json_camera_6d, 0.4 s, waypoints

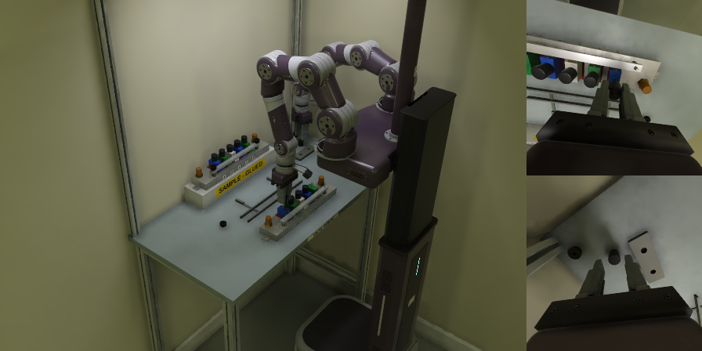R 167 -180 2637, 0 84 55, 52 47 -71, 38. L 75 81 2144, 0 83 56, -63 44 -64, 22. Base. Camera 1382, 0 -83 -56
{"right": {"position": [0.167, -0.180, 2.637], "rotation": [0.854, -0.290, 0.432, 0.520, 0.468, -0.715], "gripper": 0.038}, "left": {"position": [0.075, 0.081, 2.144], "rotation": [0.776, 0.355, -0.522, -0.631, 0.435, -0.642], "gripper": 0.022}, "base": [0.000, 0.000, 0.000]}

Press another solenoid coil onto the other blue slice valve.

{"right": {"position": [0.167, -0.180, 2.637], "rotation": [0.854, -0.289, 0.432, 0.520, 0.468, -0.715], "gripper": 0.038}, "left": {"position": [0.074, 0.086, 2.149], "rotation": [0.776, 0.354, -0.522, -0.631, 0.435, -0.642], "gripper": 0.000}, "base": [0.000, 0.000, 0.000]}
